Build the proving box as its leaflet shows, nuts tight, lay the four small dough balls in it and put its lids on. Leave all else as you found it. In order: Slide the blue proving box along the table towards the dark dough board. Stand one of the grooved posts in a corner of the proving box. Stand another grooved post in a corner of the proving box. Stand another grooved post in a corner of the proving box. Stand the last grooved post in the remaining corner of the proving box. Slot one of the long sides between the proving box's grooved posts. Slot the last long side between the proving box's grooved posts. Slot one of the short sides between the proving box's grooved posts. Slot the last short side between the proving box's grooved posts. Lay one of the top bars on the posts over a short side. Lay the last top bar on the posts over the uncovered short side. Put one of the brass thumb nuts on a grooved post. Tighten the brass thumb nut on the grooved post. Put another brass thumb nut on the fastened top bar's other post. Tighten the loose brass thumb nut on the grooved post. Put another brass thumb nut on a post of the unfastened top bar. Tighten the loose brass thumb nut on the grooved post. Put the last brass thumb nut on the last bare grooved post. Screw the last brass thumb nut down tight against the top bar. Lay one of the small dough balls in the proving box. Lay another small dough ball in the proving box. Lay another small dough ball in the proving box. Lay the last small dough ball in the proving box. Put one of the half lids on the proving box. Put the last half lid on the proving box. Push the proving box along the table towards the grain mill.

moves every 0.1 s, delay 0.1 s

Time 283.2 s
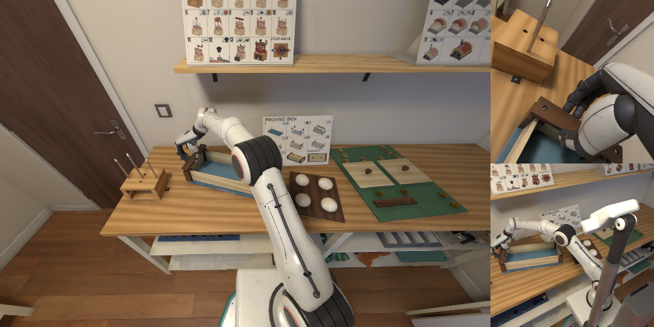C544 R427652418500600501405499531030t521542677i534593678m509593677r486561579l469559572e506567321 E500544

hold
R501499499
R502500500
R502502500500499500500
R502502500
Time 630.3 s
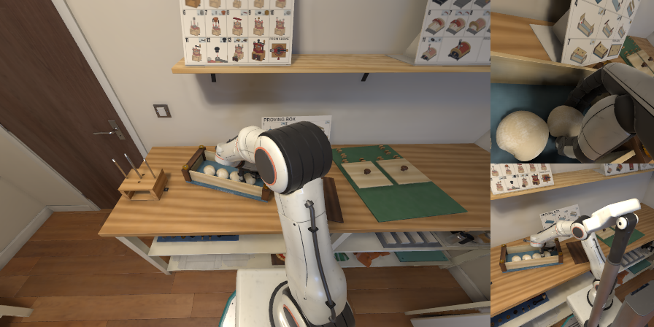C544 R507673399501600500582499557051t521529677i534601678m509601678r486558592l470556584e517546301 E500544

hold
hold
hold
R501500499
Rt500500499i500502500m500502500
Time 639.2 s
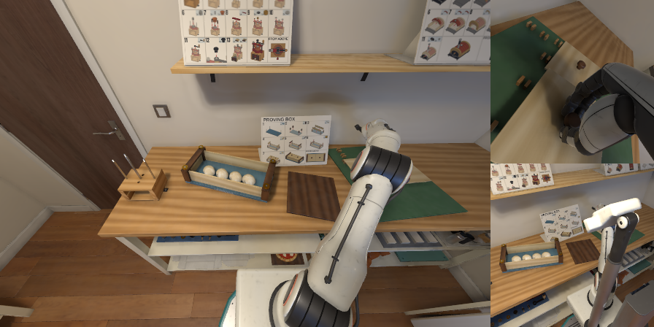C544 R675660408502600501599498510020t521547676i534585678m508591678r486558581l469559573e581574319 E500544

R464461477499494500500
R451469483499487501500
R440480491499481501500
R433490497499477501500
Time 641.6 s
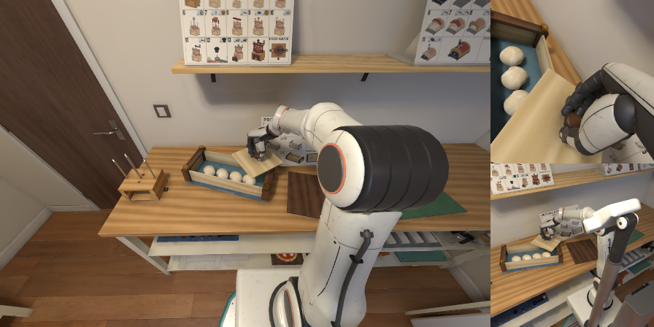C544 R512639408501600500444501583020t521547676i534585678m508591678r485561580l469560572e537537285 E500544

R432496503500474502500
R432496502500474502500
R431497503499474502500
R433498503499475502500
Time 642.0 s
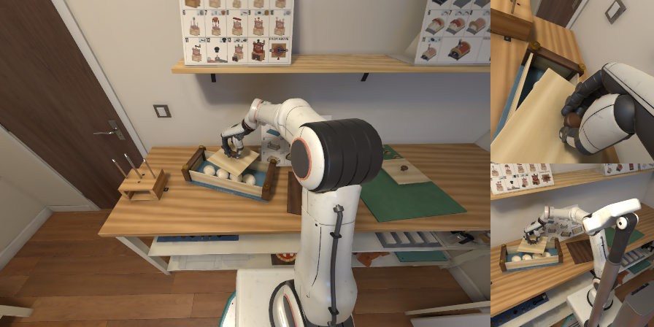C544 R483638410501600500417501556020t521547676i534585678m508591678r485561580l469560572e531542297 E500544

R440505507500478503500
R454518513500485503500
R472527513500492502500
R489526507
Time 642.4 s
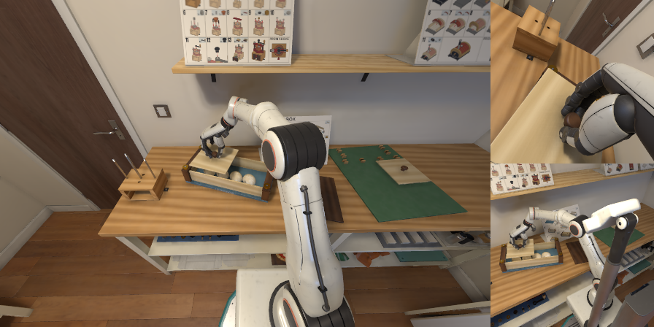C544 R460643414501600499405501531020t521547676i534585678m508591678r485561580l469560572e522552312 E500544

R498517501
R501507500501500502500
hold
hold
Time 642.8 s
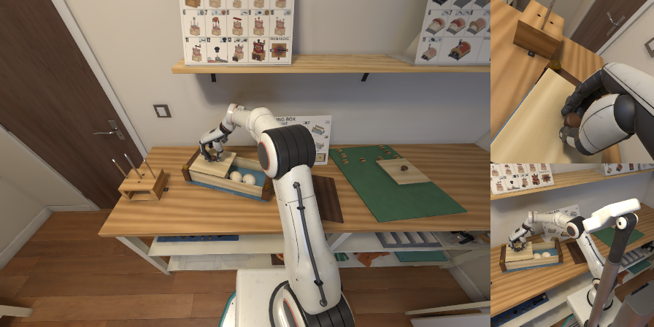C544 R459650416500600499404500529020t521547676i534585678m508591678r485561580l469560572e520556316 E500544

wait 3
R501498499
R501497499
hold
hold
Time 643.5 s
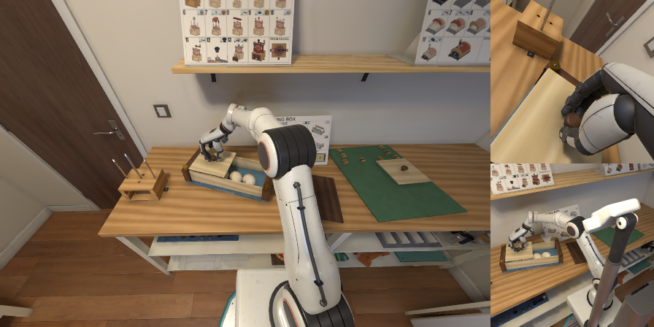C544 R459649416499600499404500530020t521547676i534585678m508591678r485561580l469560572e520556316 E500544

hold
R500503501500500499500
R500506502499500499500
R500508501499500499500
R501506500
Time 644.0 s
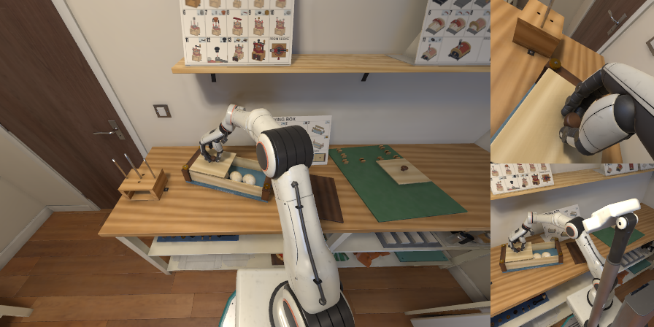C544 R458651416501600498404501529020t521547676i534585678m508591678r485561580l469560572e520557317 E500544

R501505499
R501504499
R501503499
R501502499
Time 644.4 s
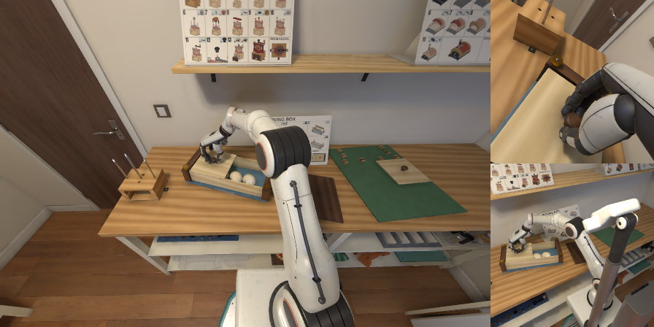C544 R458654417501600498404502529020t521547676i534585678m508591678r485561580l469560572e519558318 E500544

R499500500
R497499500
R496499500
R497499500i496483493
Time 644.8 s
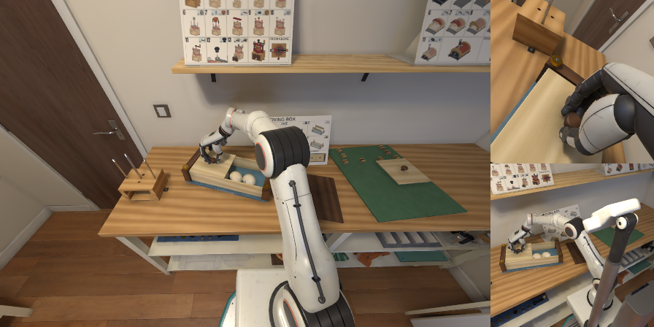C544 R457655417501600498404501529020t521547676i534585678m508590677r485561580l469560572e519559319 E500544

hold
hold
Ri497484494m500486494
hold
hold
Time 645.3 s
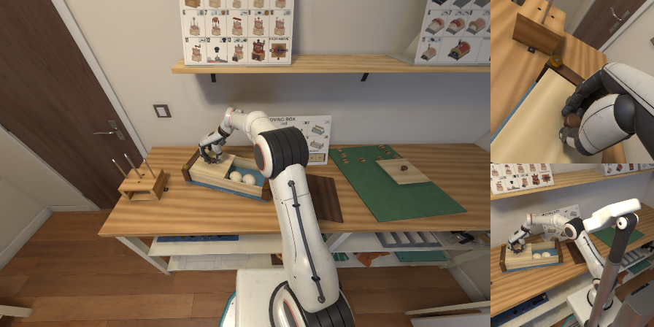C544 R457655417501600498404502530020t521546676i534584677m509589677r485561580l469560572e518559319 E500544

R500500500t502517495i498492497m500493497
Rt499500500i499500500m499500500
Rt500499500i500501500m500501500
Rt500499500i500502500m500502500
Rt500499500i500502500m500502500
R501500499t500499500i500503500m500503500
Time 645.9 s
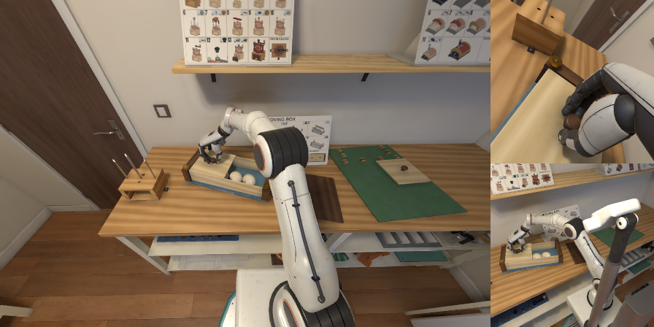C544 R457655417501600498404502530025t521542677i533586677m508591677r485561580l469560572e518559319 E500544

Rt500492499i500511500m500508500r500500504l501498504
Rt500490499i500511500r500498505l500498504
Rt500491500m501505501r500497510l501497508
Rt500498500i500505501m501503501l500499505
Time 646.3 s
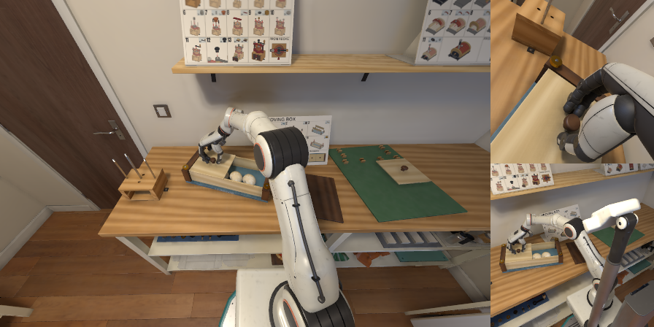C544 R456655417501600498404501530042t521534676i533596677m508598677r486559584l469558576e518559319 E500544

R501499499t500499500i500507501m501506501r500500505l500500504
R501498498i501507501m500507501r500500503l501500502
R501497498m500507501r500500503l501500502
Ri500501500l501500502
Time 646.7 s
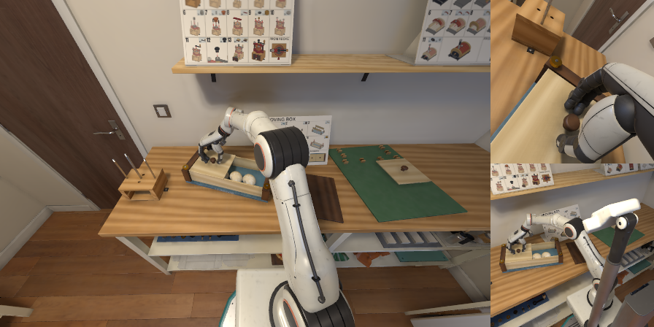C544 R457655417501600498404501530050t521532676i534603678m509603678r486558592l469557582e519559319 E500544

Ri500498500m500499500l500500502
Ri500497500m500496500
Rl501499501
R501493499m500497500l501499501
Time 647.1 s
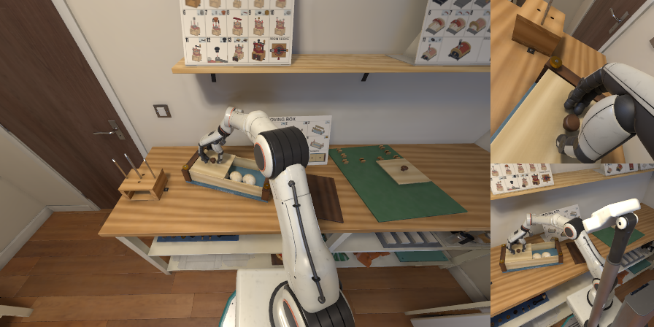C544 R457654417501600498404501529049t521532676i534602678m509603678r486558593l469556584e519559319 E500544

R501482499
R501470500r500500501
R501462499
R501464499
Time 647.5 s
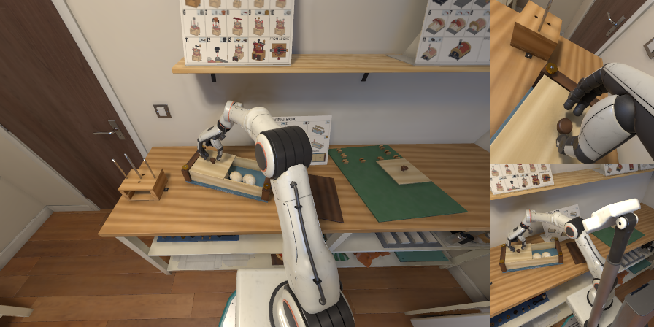C544 R457646417501600498404501530048t521532676i534601678m509601678r486557594l470556584e519558317 E500544

R501472499
R501483499
R501492499
hold
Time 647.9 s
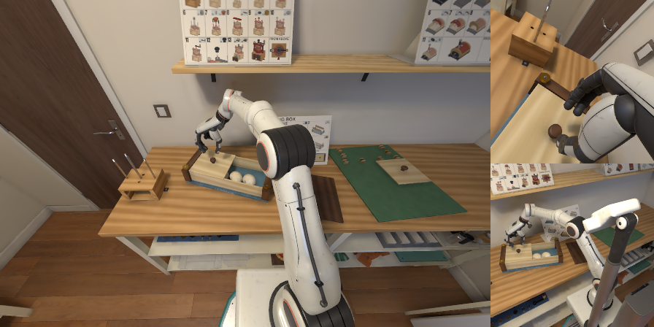C544 R456636417501600498404501530048t521532676i534601678m509601678r486557594l470556585e520556315 E500544

hold
B500499500
B500493500
B500481500
B500467500
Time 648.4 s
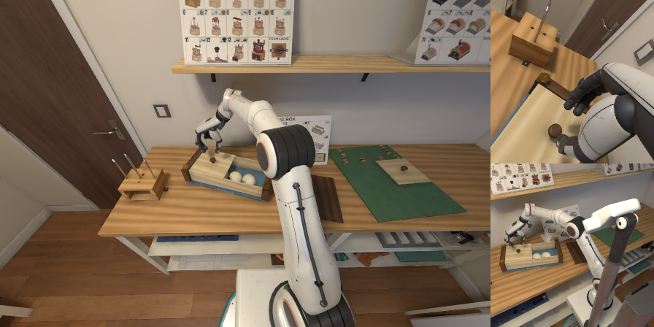C544 R457636417501600498404502529048t521532676i534601678m509601678r486557594l470556585e520556316 E500544

B501456500
B501446499
B501441499
B501437500
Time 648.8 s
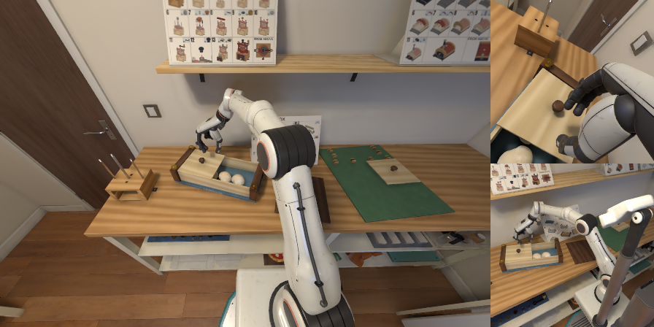C544 R457635417501600498404502529048t521532676i534601678m509601678r486557594l470556585e520556315 E500544

B501438500
B500441500
B500449499
B501458499
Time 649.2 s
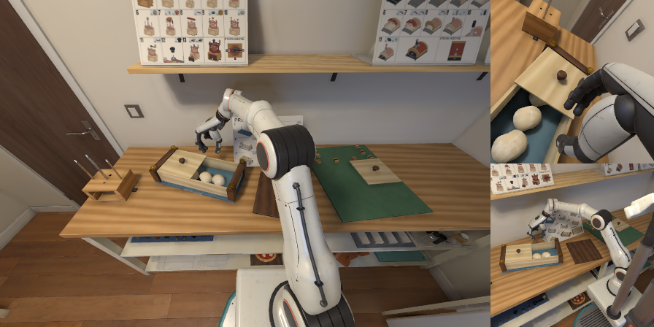C544 R456636417501600498404501529048t521532676i534601678m509601678r486557594l470556585e519556315 E500544

B501469500
B500482500
hold
hold
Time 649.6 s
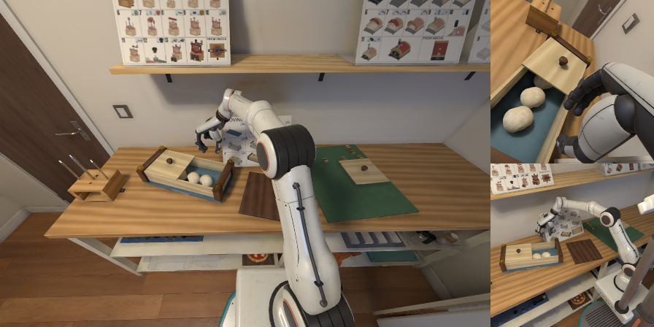C544 R456636417500600498404501529048t521532676i534601678m509601678r486557594l470556585e519556315 E500544

hold
hold
hold
R513500499500503500500t500501501i500499500m500499500
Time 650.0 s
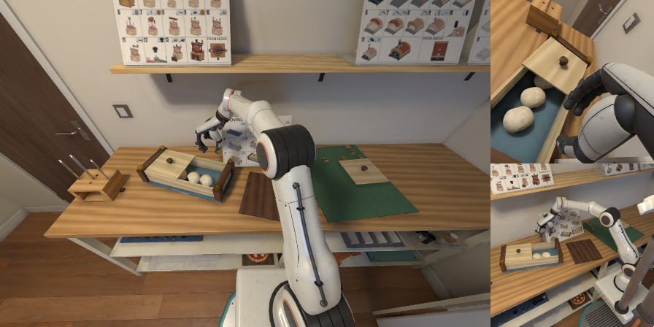C544 R456636417501600498404501529048t521532676i534601678m509601678r486557594l470556585e520556316 E500544

R527501499500506500500
R544501500500509501500
R554502500501511501500
R563503500501513500500
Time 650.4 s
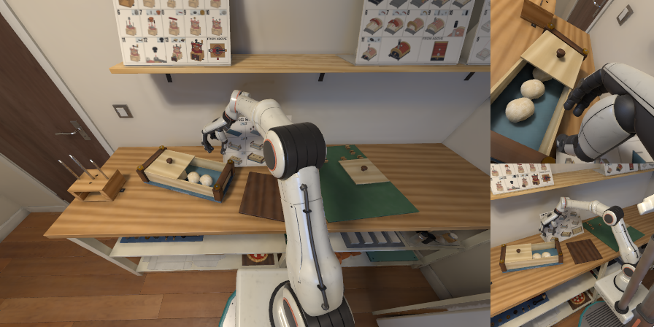C544 R467636417500600498407501537046t521533677i534600678m509600678r486557594l470556585e524552312 E500544

R566503500500514499500
R568504500500515499500
R569504500500515499500
R569504500500515499500
